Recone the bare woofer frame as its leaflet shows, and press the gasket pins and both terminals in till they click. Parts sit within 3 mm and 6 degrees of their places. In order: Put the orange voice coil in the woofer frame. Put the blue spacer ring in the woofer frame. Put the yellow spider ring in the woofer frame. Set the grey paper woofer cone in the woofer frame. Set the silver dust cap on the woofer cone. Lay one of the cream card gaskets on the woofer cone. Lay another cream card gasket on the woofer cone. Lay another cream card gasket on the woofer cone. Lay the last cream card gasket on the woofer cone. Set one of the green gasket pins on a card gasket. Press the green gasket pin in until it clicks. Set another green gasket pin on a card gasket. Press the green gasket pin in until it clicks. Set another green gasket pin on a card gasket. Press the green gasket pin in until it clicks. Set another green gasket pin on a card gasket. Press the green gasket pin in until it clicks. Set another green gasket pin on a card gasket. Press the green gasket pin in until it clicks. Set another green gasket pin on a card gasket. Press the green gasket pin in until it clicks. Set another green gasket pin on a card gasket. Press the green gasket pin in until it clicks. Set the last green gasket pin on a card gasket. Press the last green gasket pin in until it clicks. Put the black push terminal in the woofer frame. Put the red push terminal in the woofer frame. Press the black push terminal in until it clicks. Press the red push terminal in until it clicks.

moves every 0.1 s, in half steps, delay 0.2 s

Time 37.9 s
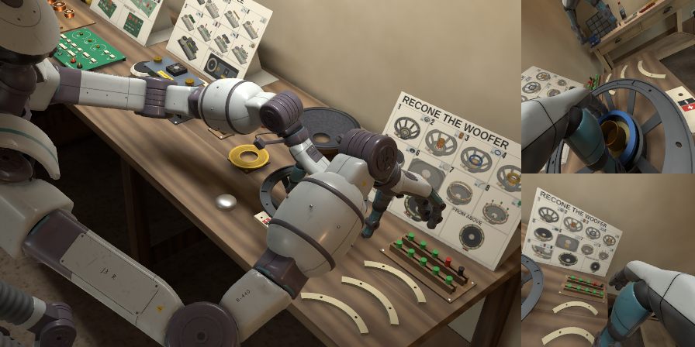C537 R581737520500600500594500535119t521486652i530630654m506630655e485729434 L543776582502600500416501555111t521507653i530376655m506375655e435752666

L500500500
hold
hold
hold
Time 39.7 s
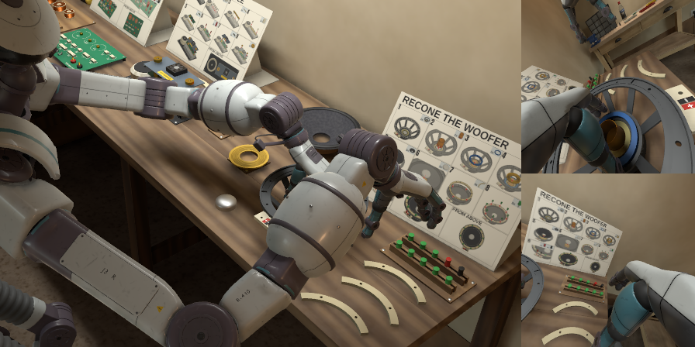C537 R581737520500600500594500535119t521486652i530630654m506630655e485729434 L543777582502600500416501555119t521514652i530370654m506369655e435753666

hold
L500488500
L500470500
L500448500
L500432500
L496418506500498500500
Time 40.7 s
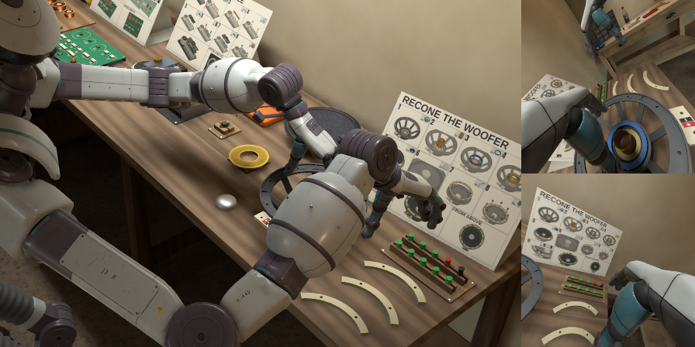C537 R581737520500600500594500535119t521486652i530630654m506630655e485729434 L540754587502600500413502549119t521514652i530370653m506369655e437743669

L434494610500440500500e428502566
L433500612500440500500e424504563
L433502612500438502500e425500557
L434500610500438502500
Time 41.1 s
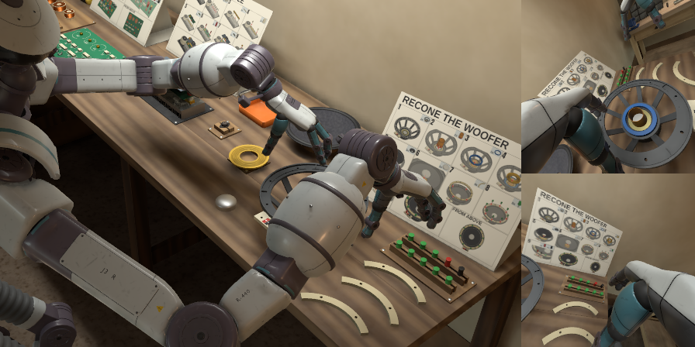C537 R581737520500600500594500535119t521486652i530630654m506630655e485730434 L527752609502600500400502509119t521514652i530370653m506369655e422744683

L432502610502440502500
L436508608502440502500
L440518602500440502500e444498531
L449532585500444502500e451504523
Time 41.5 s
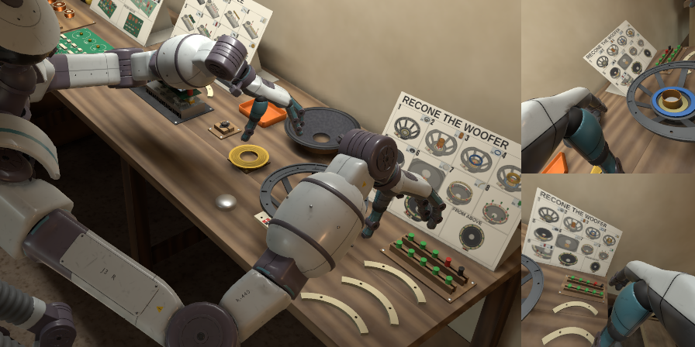C537 R581737520500600500594500535119t521486652i530630654m506630655e485729434 L515752629502600500405502470119t521514652i530370653m506369655e411743691

L460544569502452502500e461510512
L471556552502468502500
L478564539502486502500
L484574527
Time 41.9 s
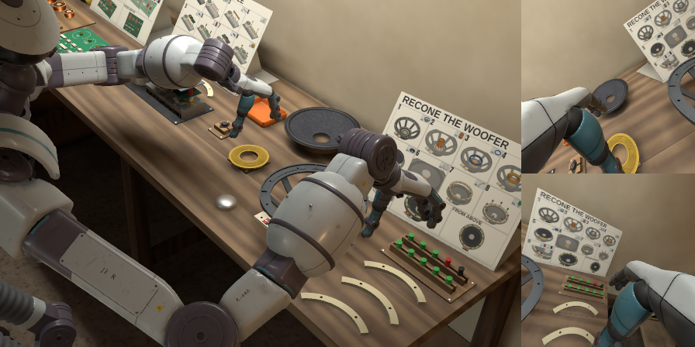C537 R581737520500600500594500535119t521486652i530630654m506630655e485729434 L505759646502600500423502437119t521514652i530370653m506369655e399745697

L489580517
L494574508e472520502
L498558502e482514501
L500534500e490508499
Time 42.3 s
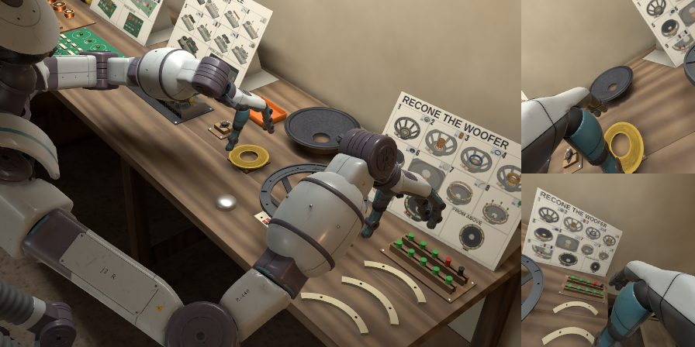C537 R581737520500600500594500535119t521486652i530630654m506630655e485729434 L502774652501600501425501434119t521514652i530370653m506369655e390749698

L500514500
hold
L498502500
hold
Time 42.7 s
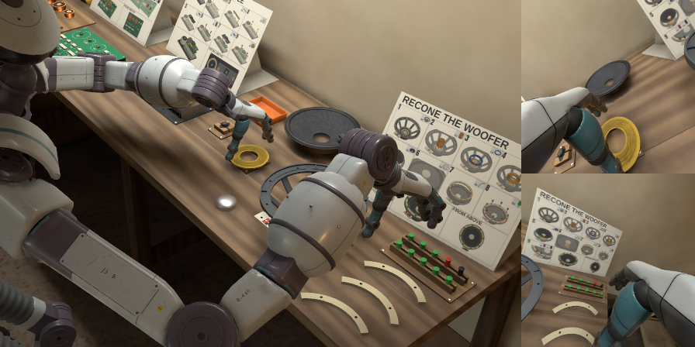C537 R581737520500600500594500535119t521486652i530630654m506630655e485729434 L502780652501600501425502434119t521514652i530370653m506369655e387751698

L498510500
L496524502
L494532502
L496530500
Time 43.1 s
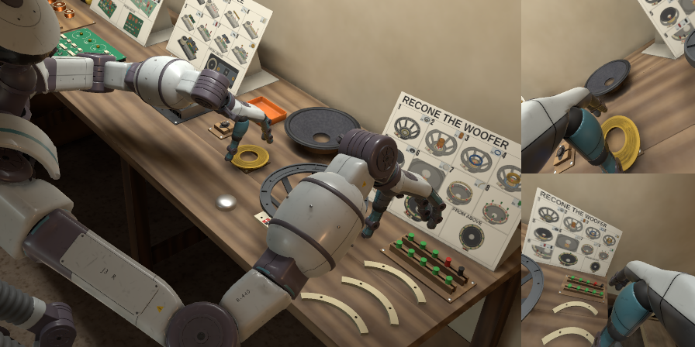C537 R581737520500600500594500535119t521486652i530630654m506630655e485729434 L501783652501600501425502434119t521514652i530370653m506369655e386752698

L498522500
hold
hold
hold
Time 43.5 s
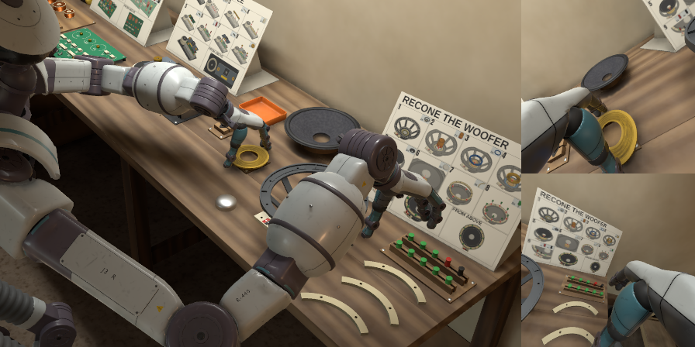C537 R581737520500600500594500535119t521486652i530630654m506630655e485729434 L501788652501600501425501434119t521514652i530370653m506369655e385754698

hold
Lt500495502i500502501m500503500
Lt500492502i500505501m500506500
Li500508501m500509500
Li500507500m500510499
Lt500495502i500498500m500498500
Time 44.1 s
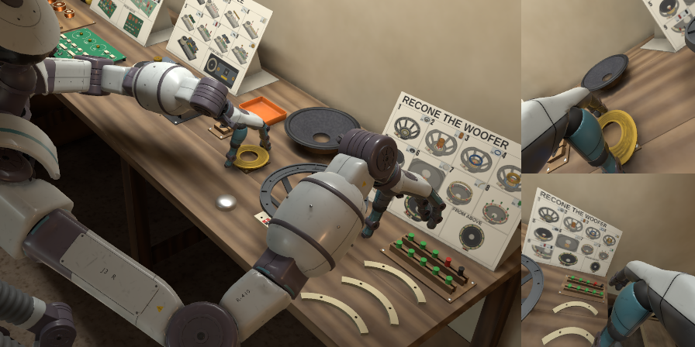C537 R581737520500600500594500535119t521486652i530630654m506630655e485729434 L501787652501600501425502434114t521509653i530375655m506374655e385754698

Lt501490503i500499500m500496501
L500496500t501487503i500502501m500497501
L502482500t500491502i500507502
L502462500t500493501i500508502
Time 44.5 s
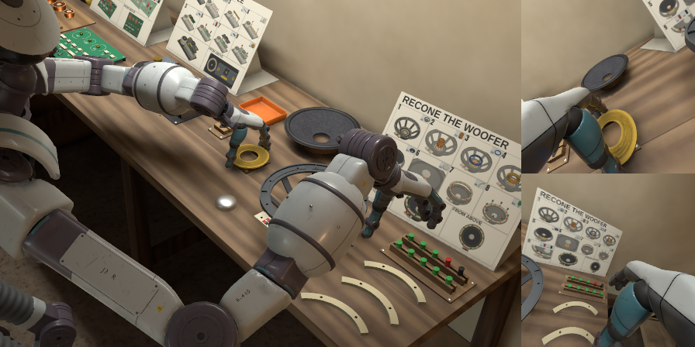C537 R581737520500600500594500535119t521486652i530630654m506630655e485729434 L501787652501600501425502434113t521507654i530373654m506375655e385754698

L500436500e520476505
L500414498t500497501i500499500e527468508
L504396496t500498500m500501500e538464504
L504414494t500506498i500491497m500502499e536470500
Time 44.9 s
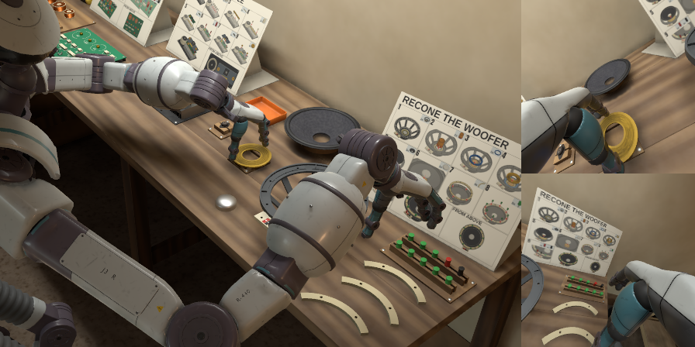C537 R581737520500600500594500535119t521486652i530630654m506630655e485729434 L501780652501600501425502434098t522498655i529384657m506376655e387751698

L504456496500500502500i500496497m500503499
Lt500505498i500501498m500504500
L500502502t500503499i500496499m501500500
Lt500496500i500497500m500502500
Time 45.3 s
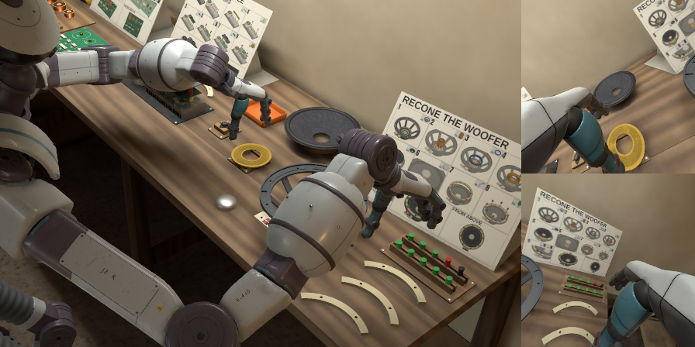C537 R581737520500600500594500535119t521486652i530630654m506630655e485729434 L501763651501600501425502434103t521502654i529379656m506378655e392746699

L500516502t500498501i500497500m500499500
L502538506t500504500i500497499m500496500
L505556510t500511498i500493498m500491500
L507562512t500511498m500491500
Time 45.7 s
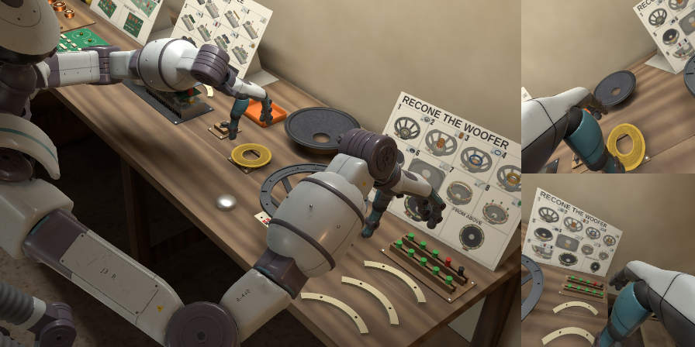C537 R581737520500600500594500535119t521486652i530630654m506630655e485729434 L502764651501600501425501434102t522501654i530377655m506380655e392746699

L505560510
L502548506
L500528502e490504501
L498512500
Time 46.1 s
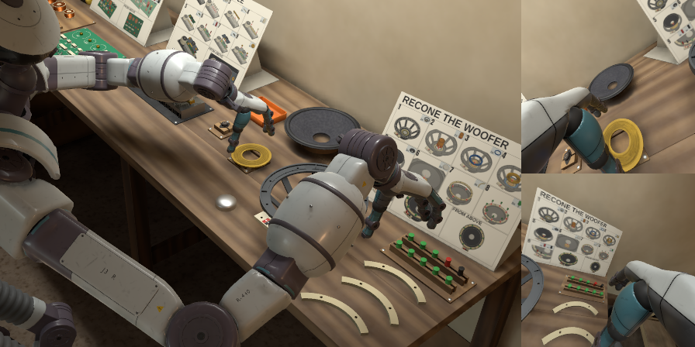C537 R581737520500600500594500535119t521486652i530630654m506630655e485729434 L503778654500600501425501434119t521513652i530371654m506370655e388751698

hold
R500502500
hold
L502510500
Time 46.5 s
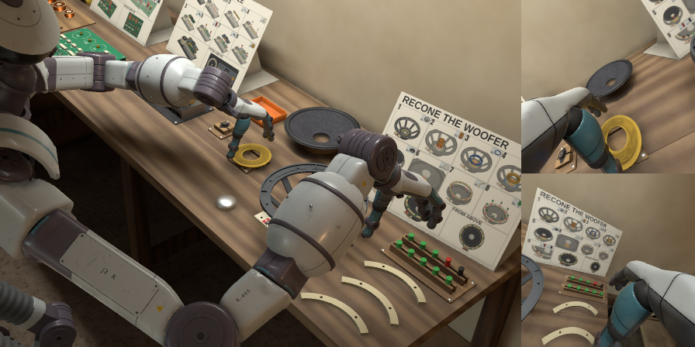C537 R581737520500600500594500535119t521486652i530630654m506630655e485729434 L503780654501600501425501434119t521513652i530371654m506370655e387751698

L502524498
L500534498
L500532500
L500522502
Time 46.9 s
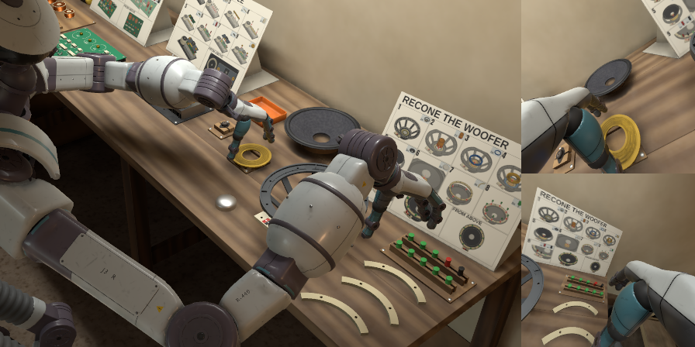C537 R581737520500600500594500535119t521486652i530630654m506630655e485729434 L503783654501600501425501434119t521513652i530371654m506370655e387752698

hold
hold
hold
Lt500493501i500506501m500503500
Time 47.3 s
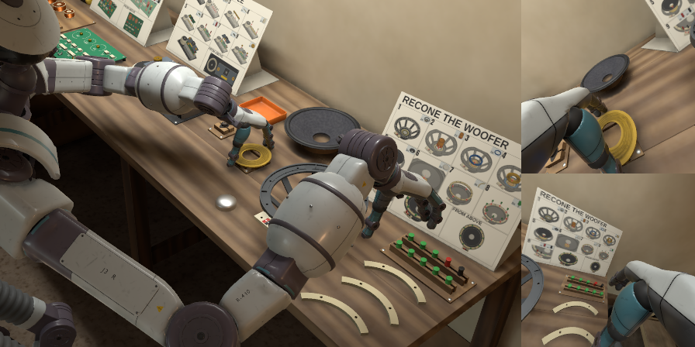C537 R581737520500600500594500535119t521486652i530630654m506630655e485729434 L503788654501600501425501434119t521513652i530371654m506370655e386754697

Lt500491501i500508501m500507500
Lt500492501i500507501m500510500
Lt500498501i500501501m500499500
Lt500494502i500504501m500497500
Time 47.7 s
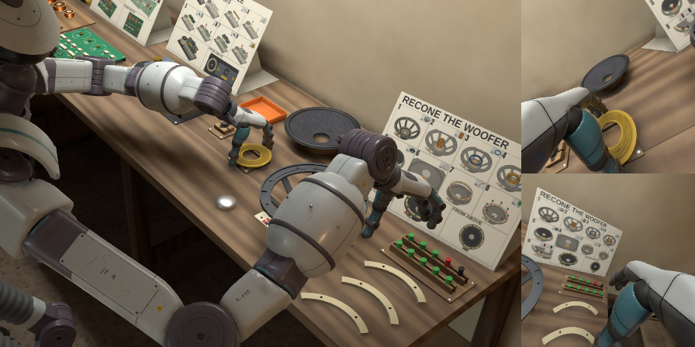C537 R581737520500600500594500535119t521486652i530630654m506630655e485729434 L503787654501600501425501434112t521508653i530376654m506374655e386754697

Lt500490502i500507502m500498500
L500492500t500488502i500508502
L500478500i500509502m500502500
L500454500
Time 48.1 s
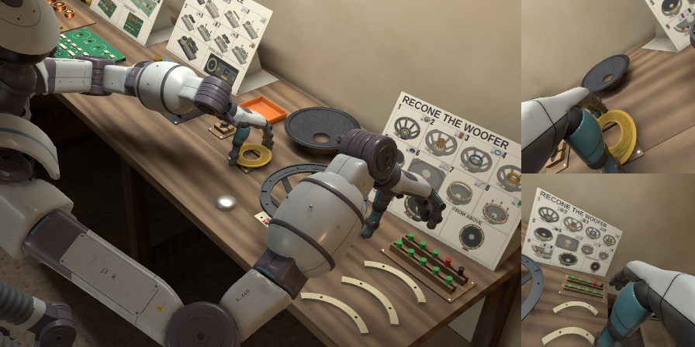C537 R581737520500600500594500535119t521486652i530630654m506630655e485729434 L503787654501600501425501434111t521506654i530375654m506374655e386754697

L500428500t501491501e519472509
L502406498e529464510
L504392494e538462506
L509396481500504500500e546466499
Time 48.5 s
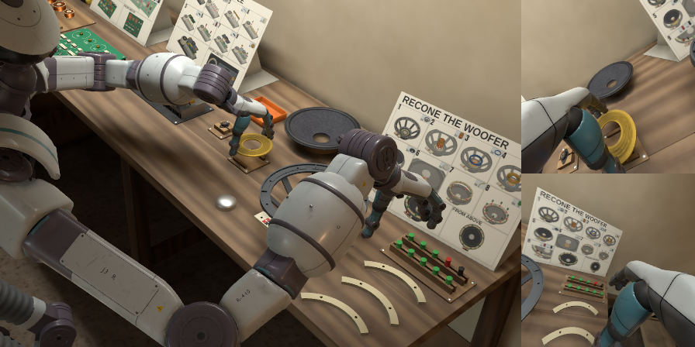C537 R581737520500600500594500535119t521486652i530630654m506630655e485729434 L503776654501600501425502434110t521505653i530375655m506376655e388751698

L520410467500514500500
L533436446500528502500
L545462423500544502500
L554482405500554500500
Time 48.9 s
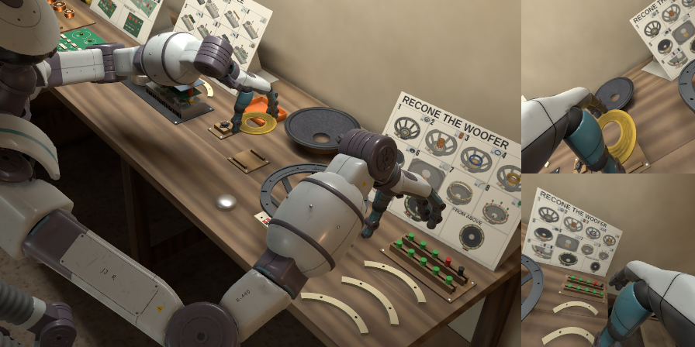C537 R581737520500600500594500535119t521486652i530630654m506630655e485730434 L507754647501600501418502443110t521505653i530375655m506376655e400743697

L562492394500558500500e560500468
L564500390498558500500e564500462
L564500390498558498500e564502458
L563502388498558498500e565506454
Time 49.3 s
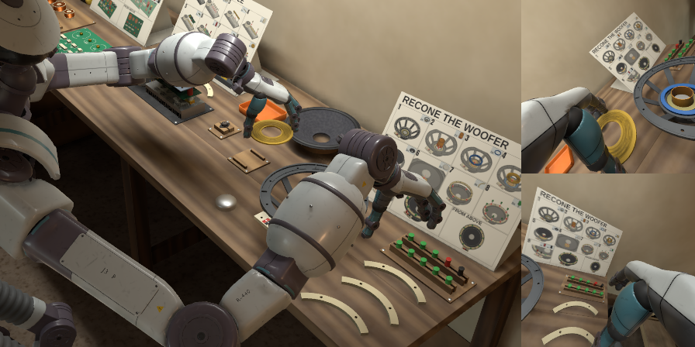C537 R581737520500600500594500535119t521486652i530630654m506630655e485729434 L517752628500600501403501475110t521505653i530375655m506376655e410743692

L563500388498558498500e569502448
L564504390498558498500t502490502i499510502e569502444
L564506392498558498500e567500440
L556518402498554498500e559504442
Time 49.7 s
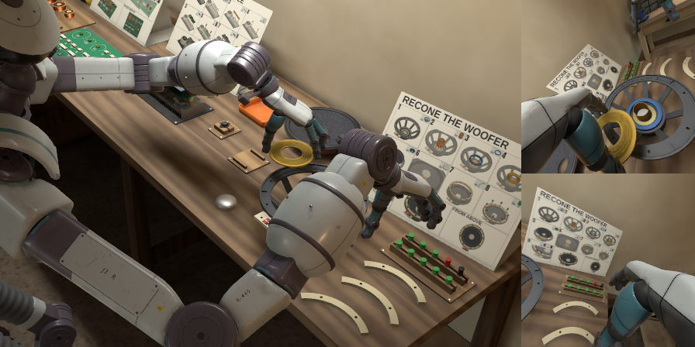C537 R581737520500600500594500535119t521486652i530630654m506630655e485729434 L532752602501600501402501522110t521506653i530375655m506376655e428742679

L545530421498546498500
L531550446498532498500
L520562467498516498500
L509568481
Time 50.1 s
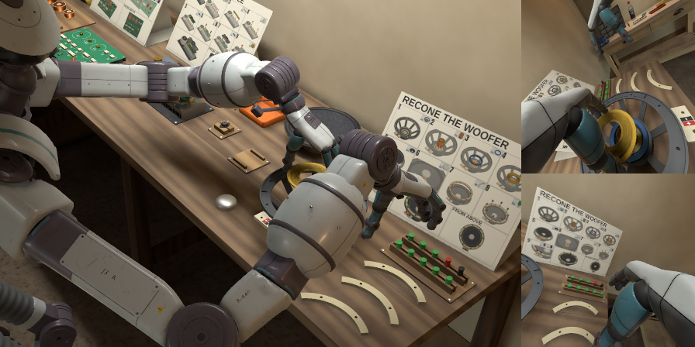C537 R581738520500600500594500535119t521486652i530630654m506630655e485730434 L541756586501600500414501551110t522506654i530376655m506376655e438742670

L504556494
L502536498
L500516500
hold
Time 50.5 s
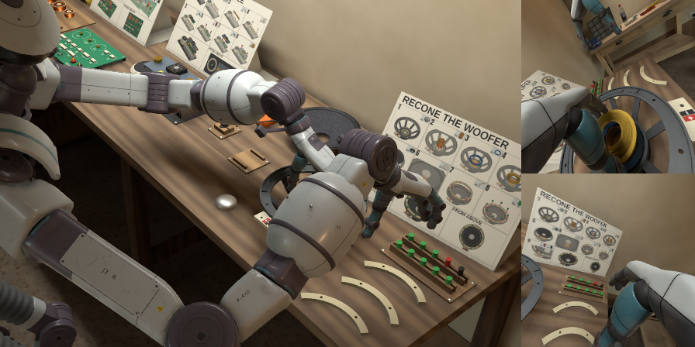C537 R581737520500600500594500535119t521486652i530630654m506630655e485730434 L543768582501600500416501555110t522506654i530376655m506376655e438748666

hold
hold
L500504500498500500500
L500508502
L500510502
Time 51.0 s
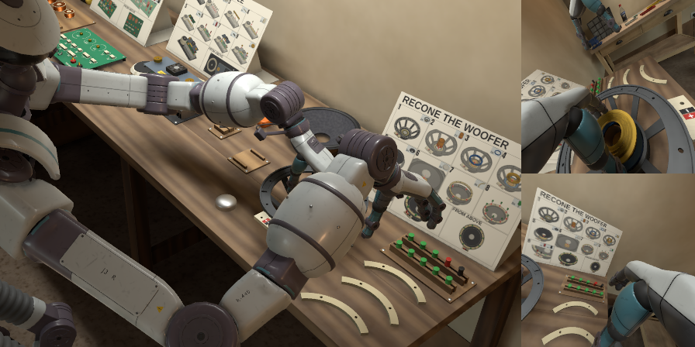C537 R581737520500600500594500535119t521486652i530630654m506630655e485730434 L543769582502600500416502555110t522506654i530376655m506376655e437750666

L500510502
L500512500
L500512500
L500512500t499490502
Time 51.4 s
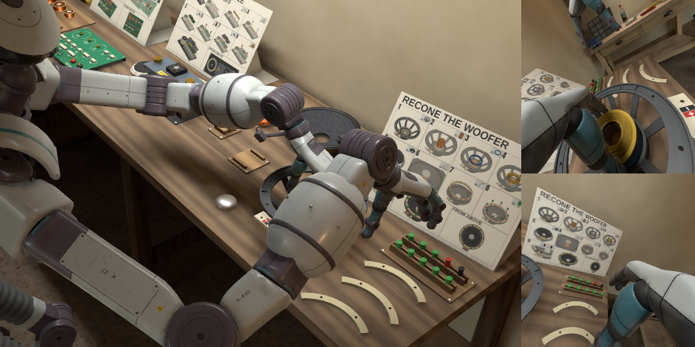C537 R581737520500600500594500535119t521486652i530630654m506630655e485730434 L543771583502600499416502555110t522506654i530376655m506376655e436751666

L500512500
L500512500
L500512500
L500512500
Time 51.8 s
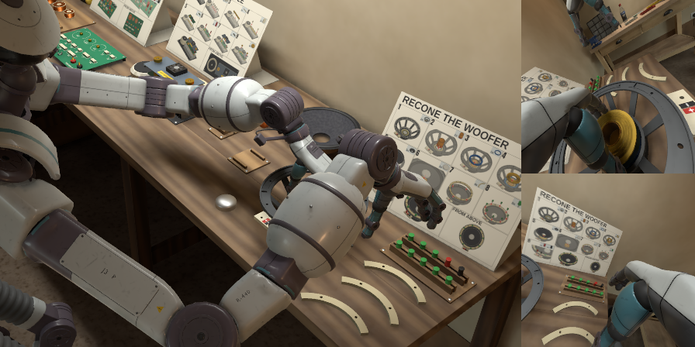C537 R581737520500600500594500535119t521486652i530630654m506630655e485730434 L543774582502600499416502555110t521506654i530376655m506376655e435752666

L500512500
L500512500
L500512500
L500512500
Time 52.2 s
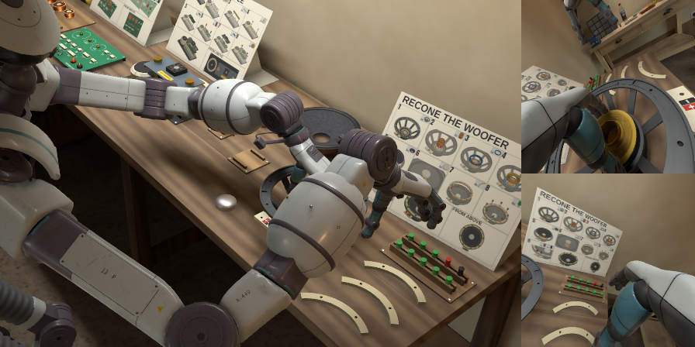C537 R581737520500600500594500535119t521486652i530630654m506630655e485730434 L543776582502600499416502555110t521506654i530376655m506376655e435753665

L500498500
Lt502490502
hold
hold
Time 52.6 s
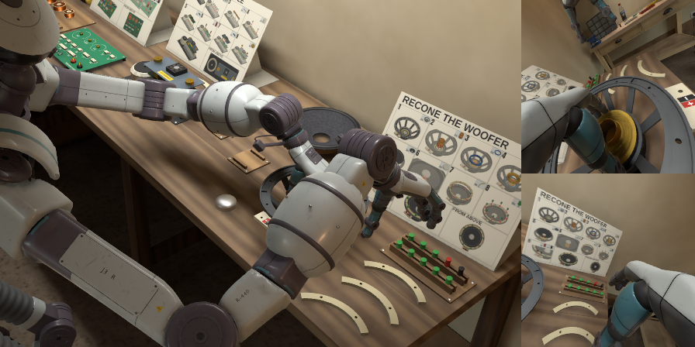C537 R581737520500600500594500535119t521486652i530630654m506630655e485730434 L543777582502600499416502555109t521506654i530376655m506376655e434754665

L500500500
hold
Lt500493501i500507501
Lt500498500i500502500
Lt500501500i500499500
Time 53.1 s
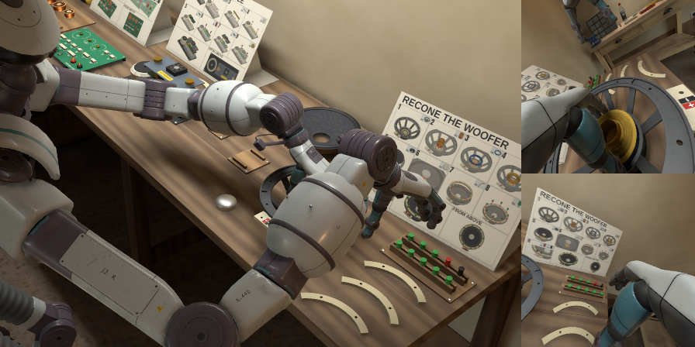C537 R581737520500600500594500535119t521486652i530630654m506630655e485730434 L543777582502600499416502555110t522506654i530376655m506376655e435754665

Lm500499500
Lt500501500i500499500m500498500
hold
Lt500503499i500497499m500495500
Lt500505499m500492500
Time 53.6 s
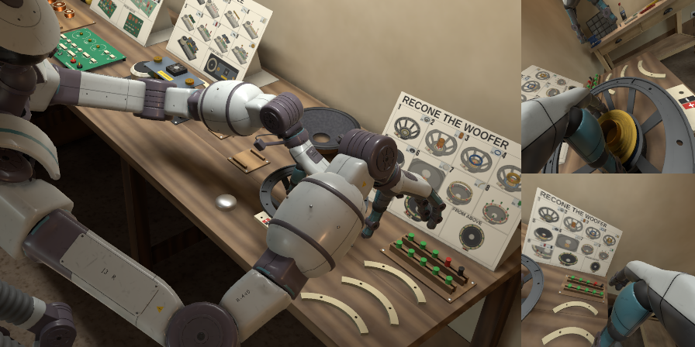C537 R581737520500600500594500535119t521486652i530630654m506630655e485730434 L543777582502600499416502555113t522508653i530374654m506376655e435754665

Lm500491500
Lt500503499i500499500m500491499
L502502500i500499500m499491498
Lm500500499
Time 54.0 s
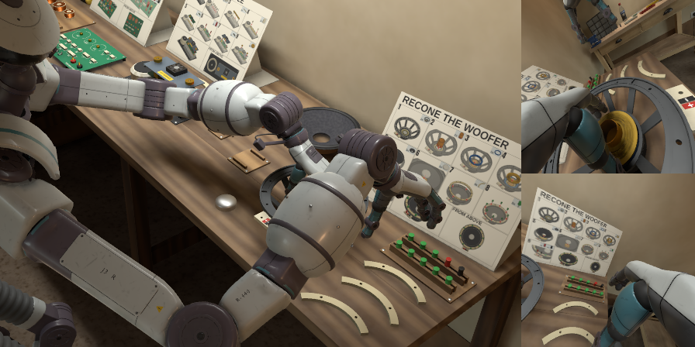C537 R581737520500600500594500535119t521486652i530630654m506630655e485730434 L543777583502600499416502555119t522512652i530371653m506374655e435754665

Lm500502500
Lm500503501
hold
hold
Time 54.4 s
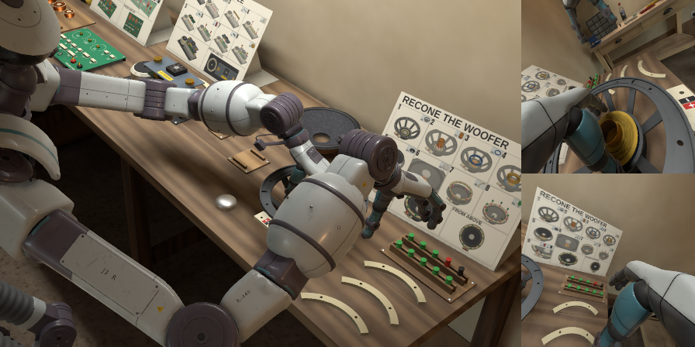C537 R581737520500600500594500535119t521486652i530630654m506630655e485730434 L543777582502600499416502555119t522513652i530370653m506368654e435754665

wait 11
Lm499501499
hold
hold
hold
hold
Lm500499501
hold
hold
hold
hold
hold
hold
hold
Lm500499500
hold
hold
hold
Lm500500499
hold
hold
hold
hold
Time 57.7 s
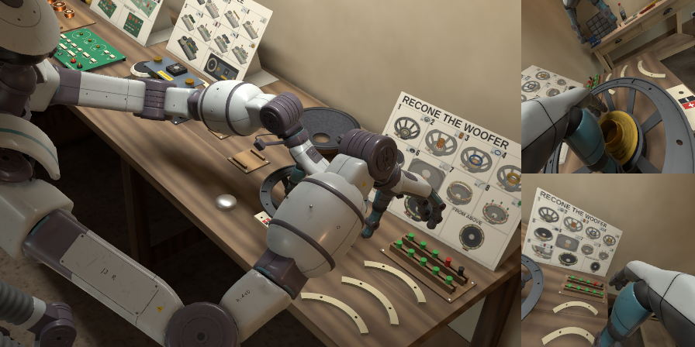C537 R581737520500600500594500535119t521486652i530630654m506630655e485730434 L543777582502600499416502555119t522513652i530370653m506370655e435754665

Lm500500501
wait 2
L500494500
L500480500
R498500506t500502501i500498501m500498500 L500462500t499495501i500506501m500502499
R496502526t500505501i500495501m500494500 L500444500m500505499
R493506551500498500500t500508501i500492501m500491500 L500428502m500505500
R489510581t500510501i500491500m500490500 L501414512
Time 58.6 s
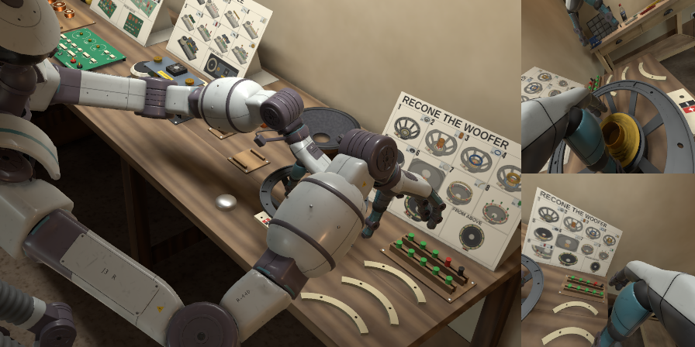C537 R581737520500600500594500535119t521487652i530629654m506630654e485730434 L543773582502600499416502555119t522512652i530372654m506370655e436752666

R484512605500496500500t500510500i500490500m500490500 L502416528
R483512621t500507500i500494500m500496500 L502438560498500498500m500501500
R481514625500496498500t500511501i500494501m500496500e531508580 L499466592498500496500e467480548
R482514627500496498500t500501500i500499500e529504582 L497488616e451488557
